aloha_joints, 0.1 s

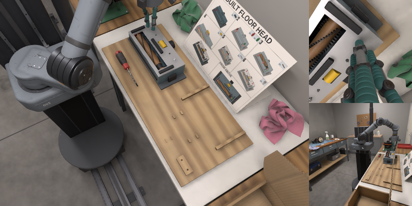R joints -43 -76 45 76 -19 69 -165, -41 497 110, 0 0 -100, -100 10 0, 19. Torso joints 791. Base. Camera 652 127 894, -39 22 -89, 49 87 0
[-0.742, -1.335, 0.790, 1.322, -0.331, 1.209, -2.873, 0.15, 0.791, 0.000, 0.000, 0.000]

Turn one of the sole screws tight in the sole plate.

[-0.733, -1.348, 0.801, 1.332, -0.326, 1.182, -2.869, 0.00, 0.791, 0.000, 0.000, 0.000]
